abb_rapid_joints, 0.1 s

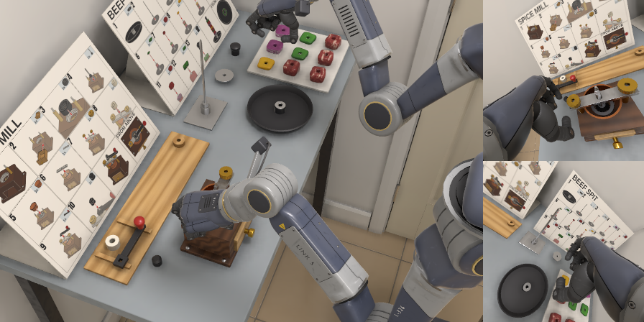R joints -3 41 26 96 -3 -99 -24, 552 -299 212, 0 0 -100, 100 0 0, 22, tips 16 21 106, 17 73 108, 6 44 74, -10 40 66, -21 39 59. L joints 30 20 -44 107 2 -82 34, 517 155 134, 10 -15 -98, -97 -23 -6, 22, tips 16 -21 107, 17 -73 108, 6 -43 74, -10 -40 66, -21 -39 59. Torso joints 682. Base. Camera 193 744 1127, 25 -59 -77, -93 -38 -1
T_ROB_R: MoveAbsJ [-2.6,41.3,25.7,96.2,-3.2,-99.4,-24.1], vmax, fine, tool0;
T_ROB_R: g_MoveTo 22.5;
T_ROB_R: Set_thumb [16.1,20.8,106.5];
T_ROB_R: Set_index [16.7,73.0,107.9];
T_ROB_R: Set_middle [6.4,43.6,74.1];
T_ROB_R: Set_ring [-10.1,40.1,65.9];
T_ROB_R: Set_little [-21.0,39.3,59.5];
T_ROB_L: MoveAbsJ [29.8,20.4,-43.5,107.5,1.8,-82.1,33.6], vmax, fine, tool0;
T_ROB_L: g_MoveTo 22.2;
T_ROB_L: Set_thumb [16.1,-20.9,106.7];
T_ROB_L: Set_index [16.8,-73.0,108.0];
T_ROB_L: Set_middle [6.1,-43.3,74.1];
T_ROB_L: Set_ring [-9.7,-40.1,65.7];
T_ROB_L: Set_little [-21.2,-39.2,59.4];
Set_torso [681.6];
Set_base [0.0,0.0,0.0];

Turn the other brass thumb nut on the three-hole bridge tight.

T_ROB_R: MoveAbsJ [-2.6,41.3,25.7,96.2,-3.2,-99.3,-24.1], vmax, fine, tool0;
T_ROB_R: g_MoveTo 22.7;
T_ROB_R: Set_thumb [16.1,20.7,106.5];
T_ROB_R: Set_index [17.6,73.4,108.0];
T_ROB_R: Set_middle [6.4,43.5,73.4];
T_ROB_R: Set_ring [-10.2,40.2,65.3];
T_ROB_R: Set_little [-21.3,39.3,58.8];
T_ROB_L: MoveAbsJ [29.0,17.1,-42.3,108.4,-1.5,-78.6,41.3], vmax, fine, tool0;
T_ROB_L: g_MoveTo 21.8;
T_ROB_L: Set_thumb [15.5,-20.9,106.6];
T_ROB_L: Set_index [15.9,-73.1,107.9];
T_ROB_L: Set_middle [6.1,-43.3,73.3];
T_ROB_L: Set_ring [-9.9,-40.3,65.4];
T_ROB_L: Set_little [-20.7,-38.9,59.5];
Set_base [-0.1,0.2,0.0];
